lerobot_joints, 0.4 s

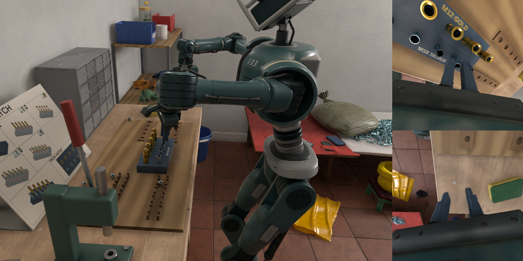R joints 92 78 -89 121 -88 92 -62, 367 -338 134, 0 0 -100, 97 25 0, 32. L joints 101 30 -110 115 -95 57 -69, 410 28 86, 15 -26 -95, 39 -87 30, 14. Torso joints 430. Base. Camera 252 1066 598, 4 -90 -42, -100 -5 3
{"right_j1.pos": 92.3, "right_j2.pos": 78.0, "right_j3.pos": -89.2, "right_j4.pos": 120.9, "right_j5.pos": -87.8, "right_j6.pos": 92.3, "right_j7.pos": -61.8, "right_grip.pos": 29, "left_j1.pos": 100.7, "left_j2.pos": 29.6, "left_j3.pos": -109.6, "left_j4.pos": 114.7, "left_j5.pos": -95.2, "left_j6.pos": 57.1, "left_j7.pos": -69.3, "left_grip.pos": 12, "t1.pos": 429.7, "forward.pos": 0.0, "left.pos": 0.0, "turn_left.pos": 0.0}

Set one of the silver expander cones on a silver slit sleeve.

{"right_j1.pos": 92.4, "right_j2.pos": 78.0, "right_j3.pos": -89.2, "right_j4.pos": 120.9, "right_j5.pos": -87.8, "right_j6.pos": 92.3, "right_j7.pos": -61.7, "right_grip.pos": 29, "left_j1.pos": 102.4, "left_j2.pos": 17.0, "left_j3.pos": -109.7, "left_j4.pos": 102.1, "left_j5.pos": -82.6, "left_j6.pos": 72.4, "left_j7.pos": -74.0, "left_grip.pos": 0, "t1.pos": 429.7, "forward.pos": 0.0, "left.pos": 0.0, "turn_left.pos": 0.0}
